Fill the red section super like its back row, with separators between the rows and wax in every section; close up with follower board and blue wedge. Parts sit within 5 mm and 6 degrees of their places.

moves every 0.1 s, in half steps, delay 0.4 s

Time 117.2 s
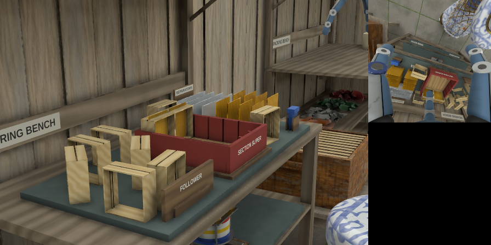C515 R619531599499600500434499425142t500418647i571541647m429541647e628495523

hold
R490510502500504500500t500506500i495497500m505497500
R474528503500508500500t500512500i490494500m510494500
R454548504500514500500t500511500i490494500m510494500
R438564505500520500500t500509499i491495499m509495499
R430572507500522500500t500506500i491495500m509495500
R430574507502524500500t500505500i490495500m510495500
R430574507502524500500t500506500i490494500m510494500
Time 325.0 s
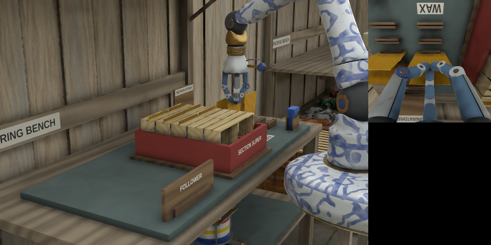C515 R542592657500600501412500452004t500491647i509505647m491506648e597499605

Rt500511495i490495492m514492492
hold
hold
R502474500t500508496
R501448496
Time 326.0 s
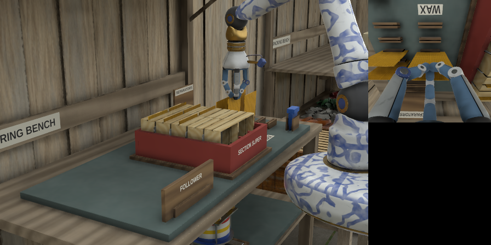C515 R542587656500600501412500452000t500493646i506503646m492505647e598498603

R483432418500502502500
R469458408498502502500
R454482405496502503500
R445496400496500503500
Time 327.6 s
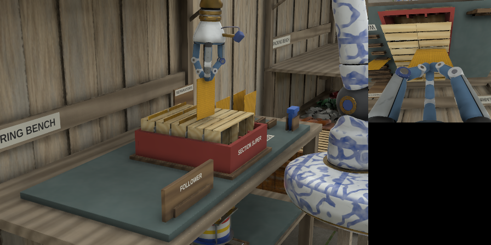C515 R516560589495600500410496456000t500493646i506503646m492505647e600491578

hold
hold
R502502498500500502500
R505506495502500502500
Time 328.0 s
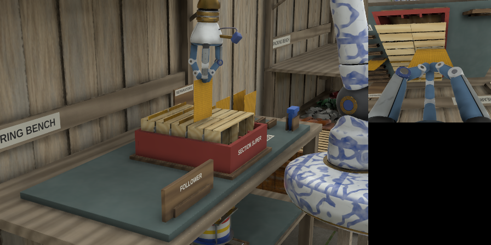C515 R515560587495600500411495455000t500493646i506503646m492505647e599491578

R507508493
R505508495502498502500
R502508498
R500506500
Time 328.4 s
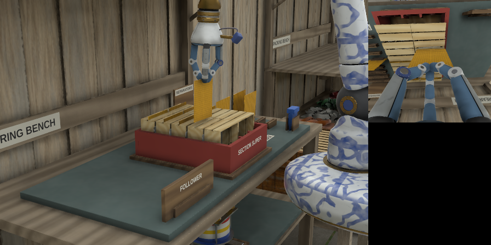C515 R515560587495600499411495455000t500493646i506503646m492505647e599491578

R500508502
R503508504i488496493
R505506505
R503504507
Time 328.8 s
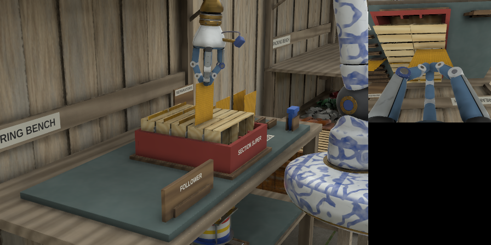C515 R516562586493600501411495454000t500493646i506503646m492505647e601491576

R503506506
R500508502
R498508498502500498500
R497508494504500497500
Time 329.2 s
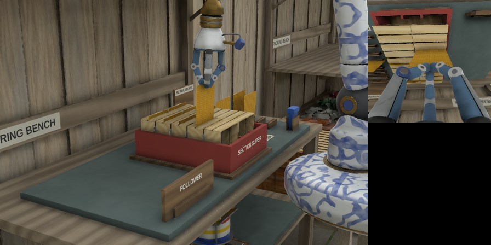C515 R517564587494600501411495454000t500493646i506504646m492505647e601491576

R497506496
R500502498502500500500
hold
hold
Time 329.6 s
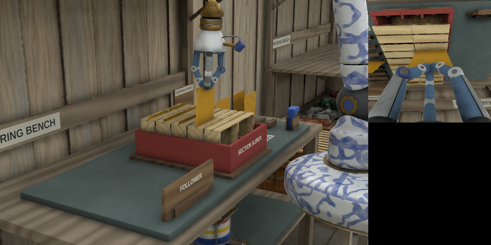C515 R516565587495600501411496454000t500493646i506504646m492505647e600491577

R497514494504500497500
R496532491507500495500
R497552493e481506520
R498562498
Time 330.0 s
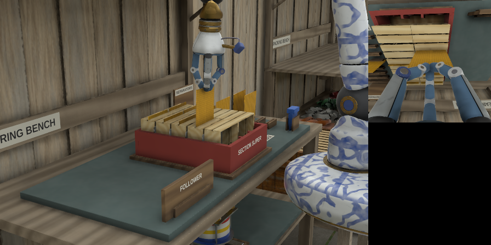C515 R516566587495600503411497454000t500493646i506504646m492505647e600491577

R500568502
R500566500
R500552500
R502534502t500505498i491497495m508493495
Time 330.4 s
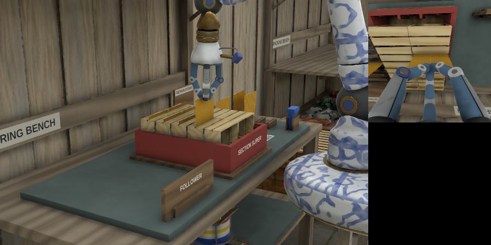C515 R516574585498600506411501454000t500493646i506504646m492505647e597492579

R502518502t500502499i497499498m503498498
Rt500499500i501500500m499500500
Ri501501500m499501500
Rt500498500i501501500m499501500
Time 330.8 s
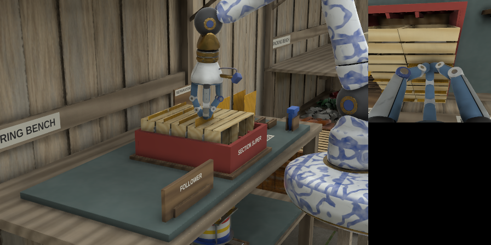C515 R516586586498600506411501454000t500493646i506504646m492505647e593493583

Rt500498500i502501500m499501500
Rt500495500i504503500m497502499
Rm497501499
Rm498500499
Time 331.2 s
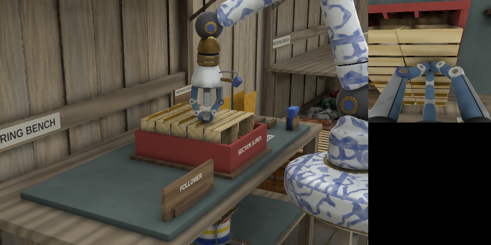C515 R516588586497600506411500454004t500492647i508504646m490506648e593493583

Rt500498500
Rt500499500
hold
hold
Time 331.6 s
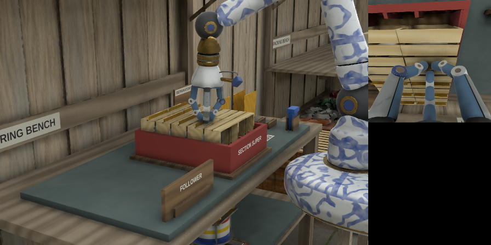C515 R516588586497600506411500454011t500487647i511507646m488508647e593493583

R501480506t500497500i503501500m498501500
R507466515
R520470543t500498500
R532484573
R540492592500500498500
R545496597
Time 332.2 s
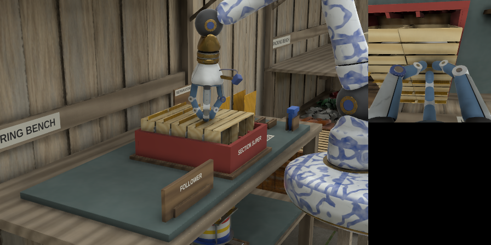C515 R516585586497600506411500454015t500484647i513508646m487508646e593493583

R545498599500498498500
R545498599500498498500
R545498599
R545500599500500498500
